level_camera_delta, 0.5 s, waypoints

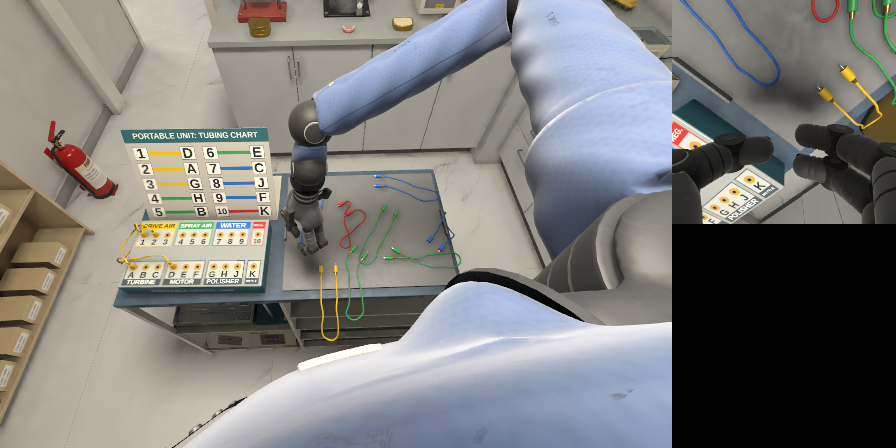R -99 771 419, -16 98 -13, 65 0 -76, 17, tips 0 -21 158, 15 19 160, -15 19 160. Base. Head -25 58. Camera 901, 0 85 52, 100 0 0

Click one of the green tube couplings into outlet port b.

R620568491506468474499t500500500i500500500m500499500 B500500500 E501500
